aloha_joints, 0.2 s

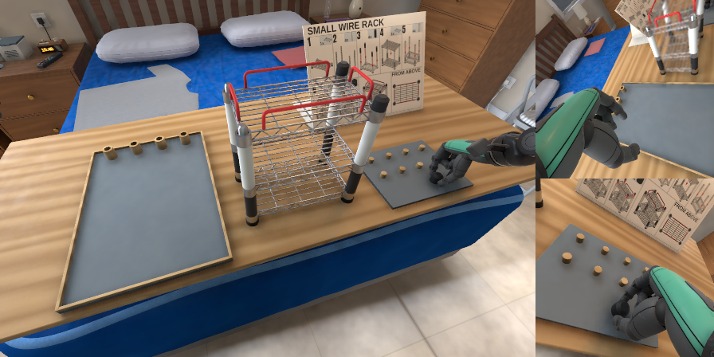R joints 79 62 -86 75 92 -37 -2, 616 -369 219, -1 10 -100, 98 22 1, 10, tips 15 29 124, 15 64 126, 7 44 67, -10 40 59, -21 39 54. L joints 12 67 41 108 94 -104 -10, 383 433 500, -5 -10 -99, -90 44 0, 27, tips 15 -18 124, 15 -76 125, 6 -44 74, -10 -40 66, -22 -39 60. Torso joints 231. Base. Head 6 39. Camera 145 8 681, 68 8 -73, 10 -100 -1
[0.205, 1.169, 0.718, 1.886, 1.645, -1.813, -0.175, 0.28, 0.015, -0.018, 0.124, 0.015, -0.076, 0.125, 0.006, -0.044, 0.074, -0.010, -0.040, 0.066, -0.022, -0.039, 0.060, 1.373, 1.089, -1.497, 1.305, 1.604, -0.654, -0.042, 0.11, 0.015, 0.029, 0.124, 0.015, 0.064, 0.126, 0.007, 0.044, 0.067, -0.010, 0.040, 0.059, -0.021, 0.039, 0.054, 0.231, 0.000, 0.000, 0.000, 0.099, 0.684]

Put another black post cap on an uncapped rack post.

[0.205, 1.169, 0.719, 1.886, 1.644, -1.813, -0.176, 0.28, 0.015, -0.018, 0.124, 0.015, -0.076, 0.125, 0.006, -0.044, 0.074, -0.010, -0.040, 0.066, -0.021, -0.040, 0.059, 1.421, 1.110, -1.474, 1.357, 1.586, -0.725, -0.014, 0.00, 0.015, 0.035, 0.123, 0.016, 0.057, 0.124, 0.007, 0.044, 0.065, -0.010, 0.040, 0.059, -0.021, 0.040, 0.053, 0.231, 0.000, 0.000, 0.000, 0.099, 0.683]
